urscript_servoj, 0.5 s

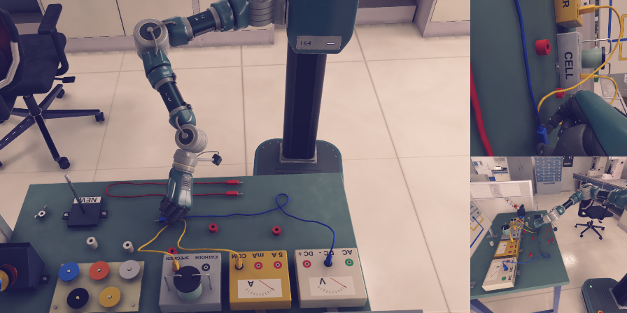R joints 88 63 -111 94 27 -44 29, 641 -384 14, 29 -61 -74, 91 42 0, 5, tips 15 33 124, 15 62 125, 6 44 74, -10 40 65, -21 39 60. Torso joints 574. Base. Camera 1321 -95 1039, -66 -9 -75, -9 100 -4
servoj([1.5431, 1.0943, -1.9355, 1.6471, 0.4674, -0.7764, 0.5120])
rq_move(241)
set_thumb([0.015, 0.033, 0.124])
set_index([0.015, 0.062, 0.125])
set_middle([0.006, 0.044, 0.074])
set_ring([-0.010, 0.040, 0.065])
set_little([-0.021, 0.039, 0.060])
set_torso([0.574])
set_base([0.000, 0.000, 0.0000])

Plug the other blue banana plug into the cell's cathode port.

servoj([1.5431, 1.0939, -1.9360, 1.6464, 0.4694, -0.7762, 0.5105])
rq_move(254)
set_thumb([0.016, 0.044, 0.122])
set_index([0.018, 0.050, 0.123])
set_middle([0.006, 0.044, 0.071])
set_ring([-0.010, 0.040, 0.063])
set_little([-0.021, 0.040, 0.058])
